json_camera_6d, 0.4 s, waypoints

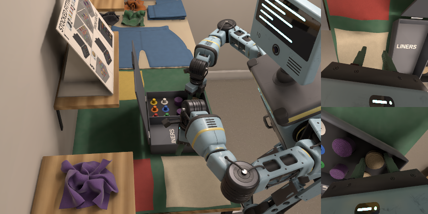R 169 -34 1674, -4 74 67, 70 -46 54, 53. L 72 157 1297, -22 71 66, 8 -67 74, 46. Base. Camera 1126, 3 -74 -67
{"right": {"position": [0.169, -0.034, 1.674], "rotation": [-0.713, -0.493, 0.499, 0.700, -0.462, 0.544], "gripper": 0.053}, "left": {"position": [0.072, 0.157, 1.297], "rotation": [-0.973, -0.215, -0.087, 0.081, -0.665, 0.742], "gripper": 0.046}, "base": [0.000, 0.000, 0.000]}

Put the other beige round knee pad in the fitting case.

{"right": {"position": [0.169, -0.034, 1.676], "rotation": [-0.712, -0.494, 0.499, 0.701, -0.461, 0.544], "gripper": 0.047}, "left": {"position": [0.072, 0.157, 1.297], "rotation": [-0.972, -0.224, -0.076, 0.095, -0.664, 0.741], "gripper": 0.045}, "base": [0.000, 0.000, 0.000]}
